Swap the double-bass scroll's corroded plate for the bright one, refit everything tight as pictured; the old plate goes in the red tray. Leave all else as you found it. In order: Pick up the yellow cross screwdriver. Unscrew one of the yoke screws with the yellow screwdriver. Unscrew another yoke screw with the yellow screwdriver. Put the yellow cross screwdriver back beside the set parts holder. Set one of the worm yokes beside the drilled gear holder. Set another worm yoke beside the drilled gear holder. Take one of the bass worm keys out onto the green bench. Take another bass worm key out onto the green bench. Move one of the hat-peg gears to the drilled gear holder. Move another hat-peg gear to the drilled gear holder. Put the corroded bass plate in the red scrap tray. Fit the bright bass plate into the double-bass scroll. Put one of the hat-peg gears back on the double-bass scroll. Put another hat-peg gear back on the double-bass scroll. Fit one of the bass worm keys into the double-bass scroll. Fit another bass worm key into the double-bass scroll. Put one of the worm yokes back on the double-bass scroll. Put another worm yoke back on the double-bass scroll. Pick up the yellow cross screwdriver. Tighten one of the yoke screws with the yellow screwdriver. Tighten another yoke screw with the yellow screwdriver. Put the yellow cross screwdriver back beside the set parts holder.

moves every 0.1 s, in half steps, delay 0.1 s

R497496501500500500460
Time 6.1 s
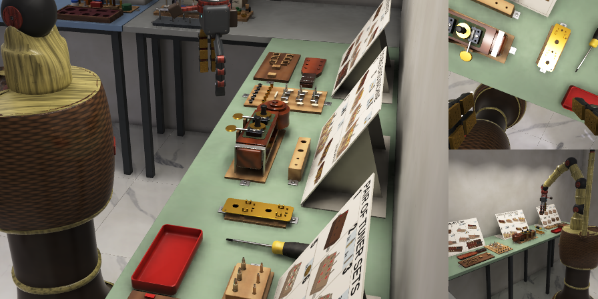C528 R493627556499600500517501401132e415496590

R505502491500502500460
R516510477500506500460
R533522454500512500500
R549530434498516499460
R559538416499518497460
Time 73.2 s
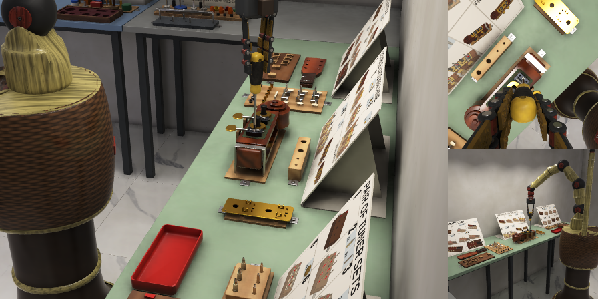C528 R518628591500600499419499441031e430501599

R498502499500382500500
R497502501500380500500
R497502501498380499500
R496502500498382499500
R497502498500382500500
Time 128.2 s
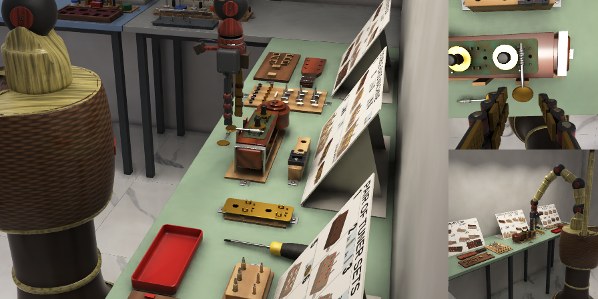C528 R503664599500600500475500403046e438511601

R498516499
R497524501
R497526501
R500520500
R498512499
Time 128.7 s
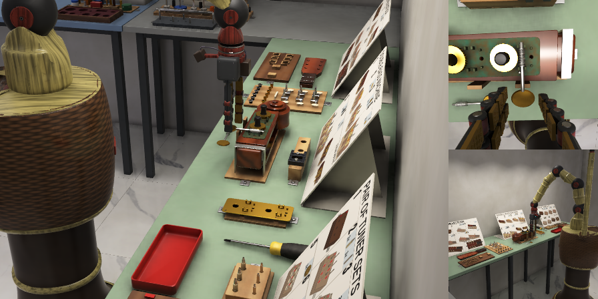C528 R503669599499600500475500403046e441514601

R498504499
hold
hold
R498496499500500500484
hold
hold
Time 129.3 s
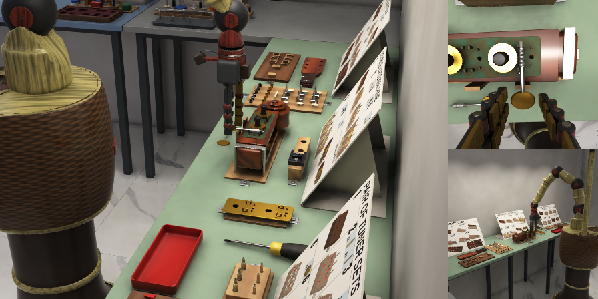C528 R503671599499600500475500403046e443515601

hold
hold
hold
hold
hold
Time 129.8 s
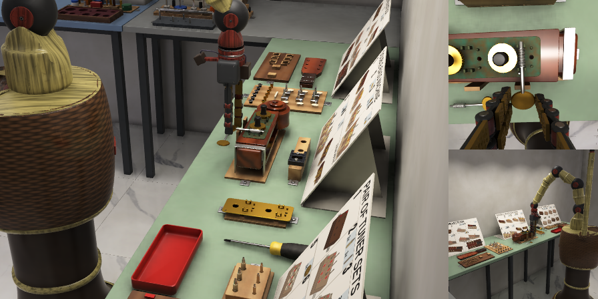C528 R503671599499600500475500403035e443515601

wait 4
R497496501
hold
hold
hold
R497478501500504500500
R493460501500510500500
R485456503500530500500
R475470504500550500500
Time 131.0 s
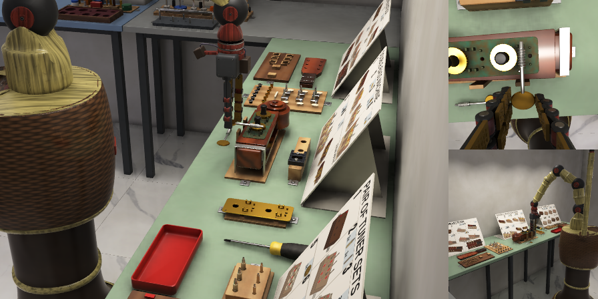C528 R502666599499600500469500405035e440513601

R474484506500562500500
R473494508500564500500
R477500508500566500500
R478504506500566500500
R482508504500566500500
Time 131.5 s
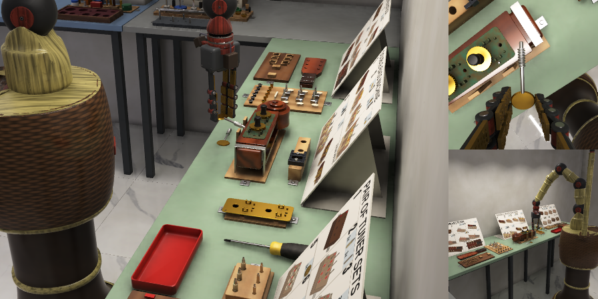C528 R496663601500600500423500437035e434509602

R486512504498566499500
R490514501497566498500
R492518502497566498500
R492526502498566499500
R493538501498564499500
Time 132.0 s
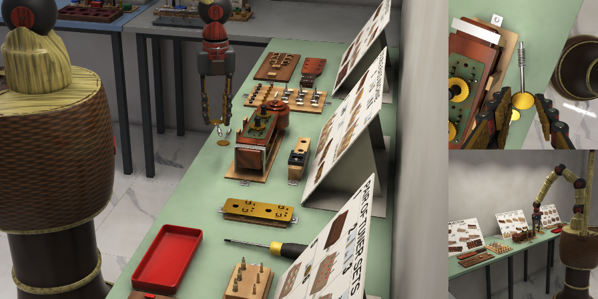C528 R493668602499600497400499492035e435511603

R496558500498550499500
R497574501498532499500
R497568501498516499500
R497550501
R496524500
